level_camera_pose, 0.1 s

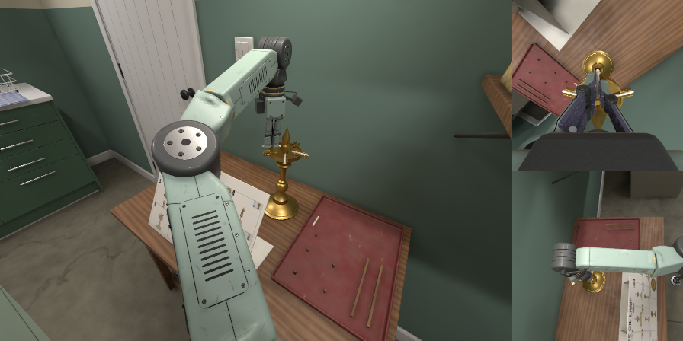R 46 317 584, 1 100 -1, -19 1 98, 5. Base. Camera 614, 0 59 81, 100 0 0
R511579396501600499481501598005 B500500500

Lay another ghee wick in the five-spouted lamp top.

R511580396501600499481501598000
